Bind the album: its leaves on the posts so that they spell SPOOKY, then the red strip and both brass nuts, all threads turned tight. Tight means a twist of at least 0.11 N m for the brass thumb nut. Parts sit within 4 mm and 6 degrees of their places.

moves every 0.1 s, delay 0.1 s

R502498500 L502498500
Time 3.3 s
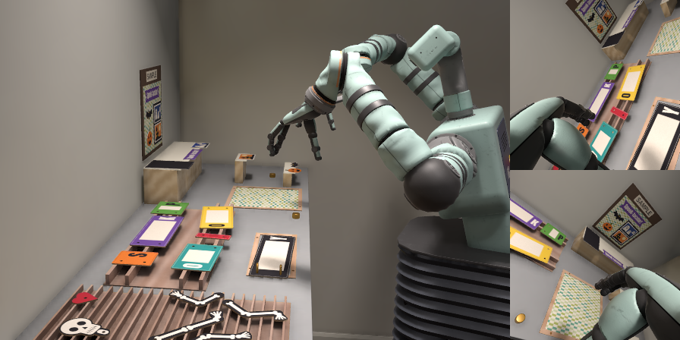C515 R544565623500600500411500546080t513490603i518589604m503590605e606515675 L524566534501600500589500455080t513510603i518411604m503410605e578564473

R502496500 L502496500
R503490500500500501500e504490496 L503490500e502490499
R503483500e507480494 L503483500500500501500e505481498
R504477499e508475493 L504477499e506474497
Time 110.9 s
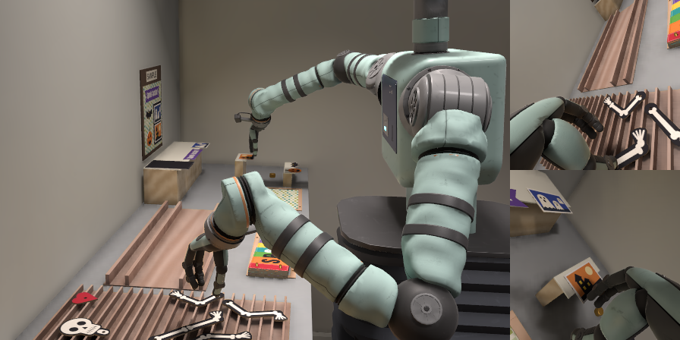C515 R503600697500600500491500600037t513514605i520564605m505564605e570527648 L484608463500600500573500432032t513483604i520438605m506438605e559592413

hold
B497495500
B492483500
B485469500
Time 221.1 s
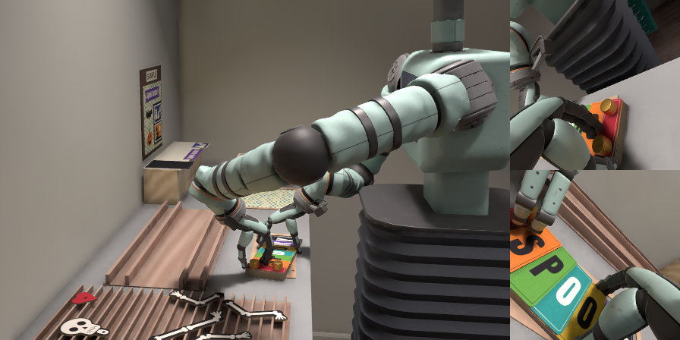C515 R519627554498600500403498524080t512494604i518587605m503587606e574599615 L504622520500600500417500445034t513484604i520437605m505438605e521549456

L501500501499500501500t500496500i500505500m500505500
Lt500497500i500505500m500505500
Lt500497500i500505500m500505500
Lt500496500i500505500m500505500
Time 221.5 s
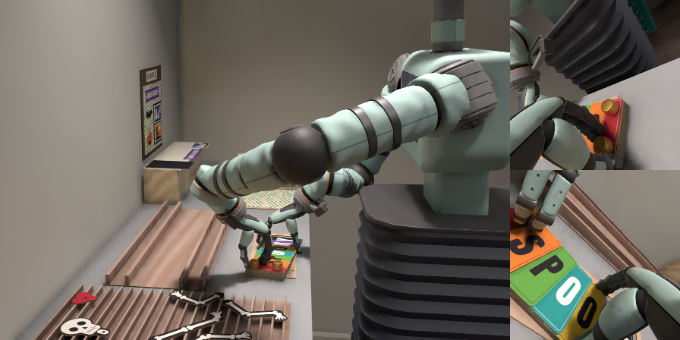C515 R519627554498600500403498524080t513494605i518587605m503587606e574599615 L504622521500600499417499445023t513480604i520442605m505444605e521549457

Li500505500m500505500
Lt500496500i500505500m500505500
Lt500499500i500501500m500501500
Lt501489497i499504498m500505497
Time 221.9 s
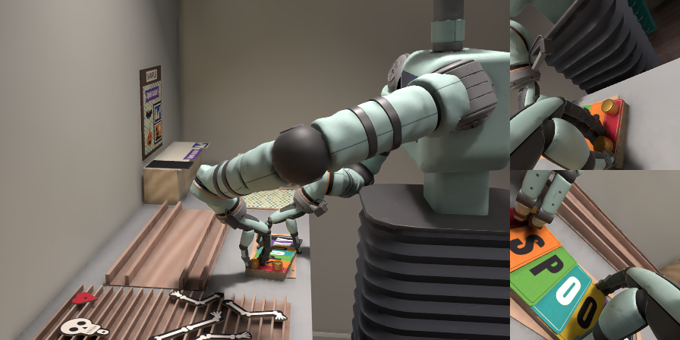C515 R519627554498600500403498524080t513494605i518587605m503587606e574599615 L504622521500600500417499445016t513477605i520448605m505449606e521549457

Lt502478492i498508497m499510495
Lt503472488i498512495m499513493
hold
Li498512496m500514493
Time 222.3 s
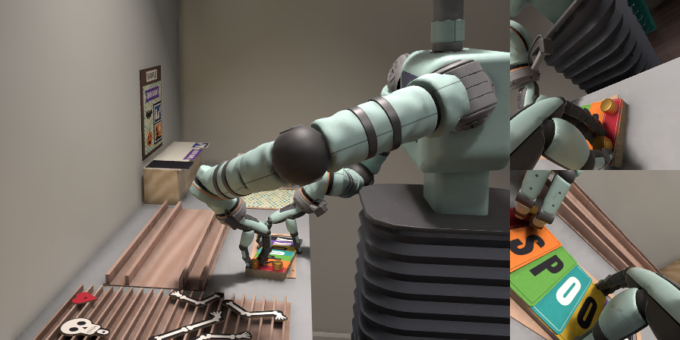C515 R519627554498600500403498524080t513494604i518587605m503587606e574599615 L504622521500600500417499445011t513474604i520450604m504449605e521549457

Rt501517503i499486503
L501500501500504500500i497511496
L501500500500510500500
L501500500500516500500
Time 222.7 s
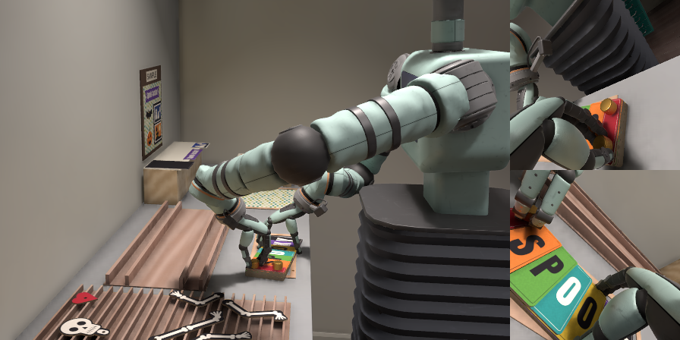C515 R519627554498600500403498524080t513493604i517587605m503587606e574599615 L504622521500600500413500451011t513474604i520450605m505450605e520549458

L501500501500521501500
L501500501499523501500
L501500500499523500500
L501500500500518500500
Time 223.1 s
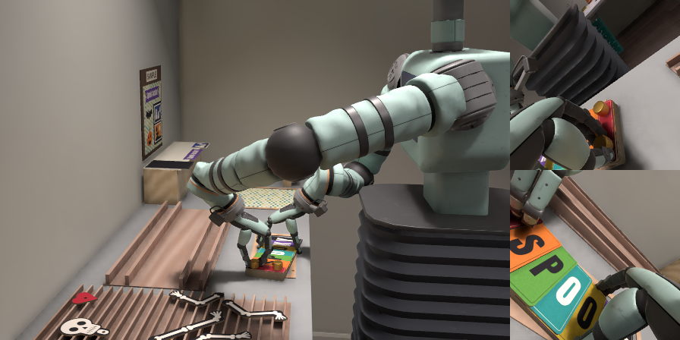C515 R519627554498600500403498524080t513493604i517587605m503586606e574599615 L504622521500600500403500477011t515474604i520450605m505450605e519549464

L501500500500513501500t500474488
L501500500499507501500
hold
L500500500500501500500
